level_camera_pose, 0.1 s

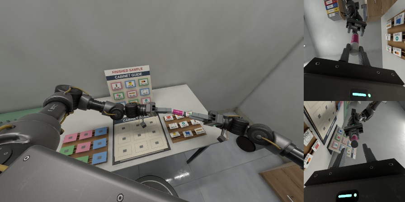R 213 442 307, -96 0 27, -12 -90 -41, 50. L 93 441 339, 99 -9 -9, 12 91 40, 25. Base. Head 16 47. Camera 636, 0 73 68, 100 0 0
R553610327404500527488410459050 L523610335599491491512591540025 B500500500 E500500

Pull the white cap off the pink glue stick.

R551610327 L523610335599491491512591540000
